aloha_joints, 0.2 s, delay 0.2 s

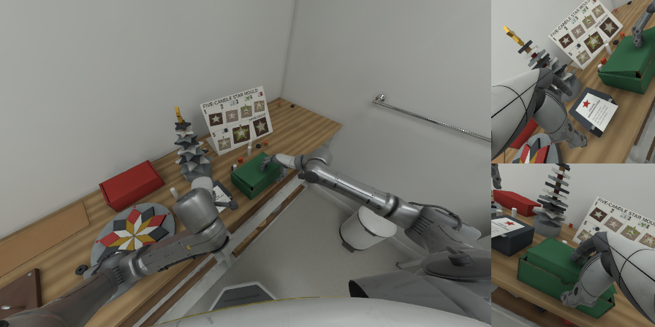R joints 19 53 -37 115 58 -39 12, 581 -191 103, 4 37 -93, 77 58 26, 65, tips 12 10 134, 25 91 135, 7 92 135, -12 92 131. L joints 24 21 -62 137 -14 -115 68, 452 68 177, 14 1 -99, -99 -8 -14, 58, tips 10 -1 134, 17 -102 136, 7 -47 80, -11 -44 71. Torso joints 843. Base. Head -8 48. Camera 133 -13 700, 66 -10 -74, -14 -99 0
[0.422, 0.361, -1.076, 2.398, -0.248, -2.014, 1.180, 0.56, 0.010, -0.001, 0.134, 0.017, -0.102, 0.136, 0.007, -0.047, 0.080, -0.011, -0.044, 0.071, 0.335, 0.917, -0.646, 2.013, 1.020, -0.682, 0.209, 0.63, 0.012, 0.010, 0.134, 0.025, 0.091, 0.135, 0.007, 0.092, 0.135, -0.012, 0.092, 0.131, 0.843, 0.000, 0.000, 0.000, -0.143, 0.835]

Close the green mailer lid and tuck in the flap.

[0.423, 0.361, -1.076, 2.397, -0.247, -2.013, 1.180, 0.56, 0.011, -0.001, 0.134, 0.017, -0.102, 0.136, 0.006, -0.047, 0.080, -0.011, -0.044, 0.071, 0.307, 0.901, -0.656, 1.997, 0.982, -0.660, 0.199, 0.73, 0.012, 0.006, 0.133, 0.025, 0.096, 0.135, 0.006, 0.100, 0.135, -0.011, 0.097, 0.131, 0.843, 0.000, 0.000, 0.000, -0.140, 0.835]
